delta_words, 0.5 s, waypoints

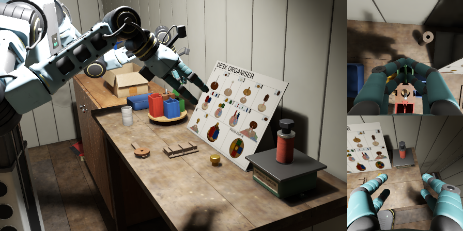R 30 238 827, 65 73 20, 29 0 -96, 69, tips 19 -42 131, 19 43 131, -19 42 131, -19 -42 131. L 7 407 1524, 28 95 14, 46 0 -89, 0, tips 18 8 131, 19 -5 131, -19 -7 132, -19 9 131. Base. Camera 567, -2 34 94, 100 5 0

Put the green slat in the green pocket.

R right 0 tipaway 0 open 1t500500500i500500500m500500500r500499500 L left 6 down 2 near 4 tipnear 1 tipleft 2t500498499i500505498m500506497r500495498 B500500500
